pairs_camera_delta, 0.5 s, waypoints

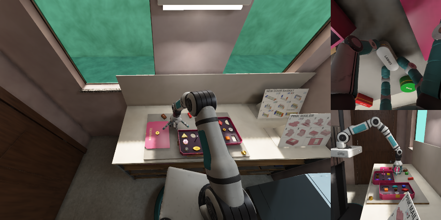R 92 142 1041, 0 66 75, -10 -75 65, 45, tips 0 -30 148, 113 -36 129, 18 24 148, -19 25 148, -113 -37 129. Base. Camera 921, 0 -65 -76

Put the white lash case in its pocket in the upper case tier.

position x=+7 y=-21 z=-28 rotation rx=-0.1 ry=+1.8 rz=+2.7 grip=-15 thumb thumb_x=+0 thumb_y=+4 thumb_z=-2 index index_x=-4 index_y=+1 index_z=+3 middle middle_x=-1 middle_y=-1 middle_z=-2 ring ring_x=+2 ring_y=-3 ring_z=-2 little little_x=+6 little_y=+2 little_z=+5 | base forward=+0 left=+0 turn_left=+0.0
